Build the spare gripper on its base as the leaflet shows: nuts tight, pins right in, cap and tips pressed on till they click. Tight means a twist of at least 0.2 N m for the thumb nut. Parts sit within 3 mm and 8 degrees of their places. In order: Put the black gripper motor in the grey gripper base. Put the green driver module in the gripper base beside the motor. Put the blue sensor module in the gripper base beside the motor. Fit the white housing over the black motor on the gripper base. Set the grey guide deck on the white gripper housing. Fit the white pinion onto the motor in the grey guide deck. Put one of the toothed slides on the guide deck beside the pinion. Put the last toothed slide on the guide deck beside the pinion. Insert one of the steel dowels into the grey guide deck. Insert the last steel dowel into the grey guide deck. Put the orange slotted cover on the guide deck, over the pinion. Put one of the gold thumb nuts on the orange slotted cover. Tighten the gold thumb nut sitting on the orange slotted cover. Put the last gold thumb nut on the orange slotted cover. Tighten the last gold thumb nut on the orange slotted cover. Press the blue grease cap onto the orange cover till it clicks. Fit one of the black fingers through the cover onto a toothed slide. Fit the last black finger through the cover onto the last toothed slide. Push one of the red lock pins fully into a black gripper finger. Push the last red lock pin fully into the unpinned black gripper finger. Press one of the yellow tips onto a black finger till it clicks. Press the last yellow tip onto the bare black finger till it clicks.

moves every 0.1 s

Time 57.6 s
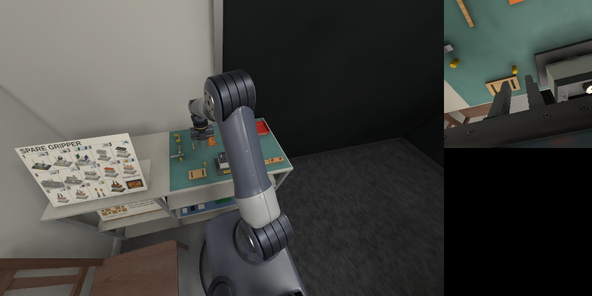C552 R475657369506598480597500526026e509548322 E487552

R438512514512499504500
R439512514512499504500
R444514513511499503500
R451516510509499502500
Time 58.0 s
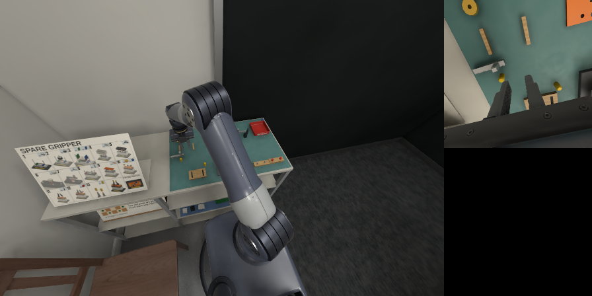C552 R449662374502600496596499528026e496555322 E487552

R463517508506499502500
R480516505504499502500
R493513502
R498508500
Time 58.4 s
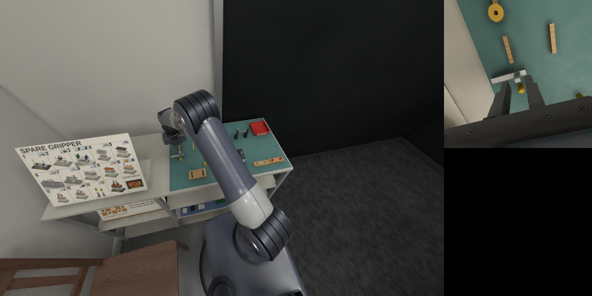C552 R441668376500600500596500529026e489561324 E487552

hold
hold
hold
hold
R502506499
